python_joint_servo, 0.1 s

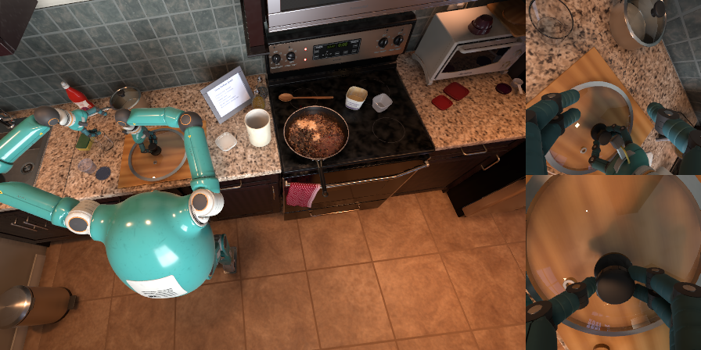R joints 125 25 -82 79 -72 87 -87, 455 94 81, 1 -1 -100, 97 -23 1, 32, tips 0 -25 144, 12 23 146, -12 27 146. L joints 158 92 -112 114 -72 70 11, 495 251 256, 50 -16 -85, 64 -60 49, 74, tips 0 46 146, 12 -45 147, -12 -45 147. Torso joints 438. Base. Camera -285 -486 1124, 44 3 -90, -9 -99 -8
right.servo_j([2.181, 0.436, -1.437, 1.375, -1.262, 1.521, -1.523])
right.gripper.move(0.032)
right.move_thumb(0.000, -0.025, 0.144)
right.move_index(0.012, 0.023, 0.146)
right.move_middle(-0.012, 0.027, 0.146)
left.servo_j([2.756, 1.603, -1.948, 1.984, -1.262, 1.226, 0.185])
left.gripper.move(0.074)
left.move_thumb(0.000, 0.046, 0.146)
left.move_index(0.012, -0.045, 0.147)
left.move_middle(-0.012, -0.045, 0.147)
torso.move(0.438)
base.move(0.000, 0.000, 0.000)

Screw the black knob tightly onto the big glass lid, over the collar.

right.servo_j([2.215, 0.442, -1.486, 1.383, -1.220, 1.490, -1.015])
right.gripper.move(0.018)
right.move_thumb(0.000, 0.003, 0.132)
right.move_index(0.012, 0.003, 0.138)
right.move_middle(-0.012, 0.000, 0.137)
left.servo_j([2.759, 1.603, -1.946, 1.985, -1.262, 1.228, 0.187])
left.gripper.move(0.075)
